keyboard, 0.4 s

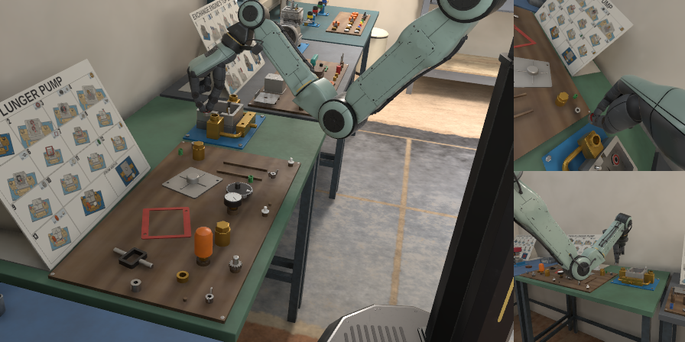R -104 542 1339, 0 100 0, -97 0 -24, 0, tips 18 49 148, 23 68 150, 8 54 76, -14 51 67. Base. Camera 1458, 3 48 88, 100 -6 0

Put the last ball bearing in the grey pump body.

> d19 r3 w52
